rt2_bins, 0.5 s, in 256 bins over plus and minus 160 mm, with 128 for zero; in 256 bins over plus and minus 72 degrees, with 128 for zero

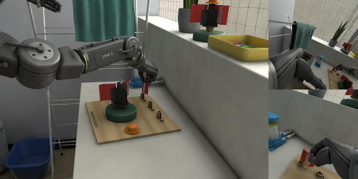R 732 -80 950, 8 39 -92, 100 -9 5, 0, tips 13 32 104, 20 45 105, 5 42 105, -8 34 53, -18 33 48. L 431 266 1209, 36 -78 -51, -90 -44 5, 81, tips 13 10 103, 18 -89 104, 3 -89 105, -11 -90 102, -24 -88 86. Base. Camera 354 -866 1257, 36 86 -37, 92 -38 1

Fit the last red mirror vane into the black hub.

0 104 80 186 128 128 139 255 128 130 127 128 126 127 128 126 127 128 128 125 128 128 126 128 128 128 128 128 128 0 128 128 128 128 128 128 128 128 128 128 128 128 128 128 128 128 128 128
